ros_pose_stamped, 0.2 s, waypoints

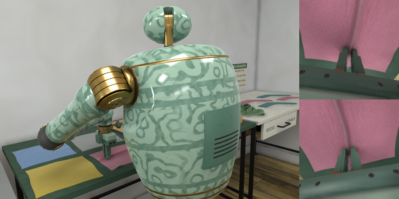R 420 -85 13, 0 0 -100, 100 -2 0, 9. L 422 75 13, 0 0 -100, -100 1 0, 11. Base. Camera -519 583 466, 76 -63 -18, -64 -77 -3
right_pose: {position: {x: 0.4200, y: -0.0846, z: 0.0134}, orientation: {x: -0.715, y: -0.699, z: -0.002, w: 0.001}}
right_gripper: {position: 0.0095}
left_pose: {position: {x: 0.4218, y: 0.0755, z: 0.0133}, orientation: {x: -0.703, y: 0.712, z: -0.001, w: 0.001}}
left_gripper: {position: 0.0108}
base: {forward: 0.0000, left: 0.0000, turn_left: 0.000}

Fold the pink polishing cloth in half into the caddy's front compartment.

right_pose: {position: {x: 0.4204, y: -0.0850, z: 0.0104}, orientation: {x: -0.715, y: -0.700, z: -0.002, w: 0.001}}
right_gripper: {position: 0.0037}
left_pose: {position: {x: 0.4221, y: 0.0764, z: 0.0109}, orientation: {x: -0.703, y: 0.712, z: -0.001, w: 0.001}}
left_gripper: {position: 0.0038}
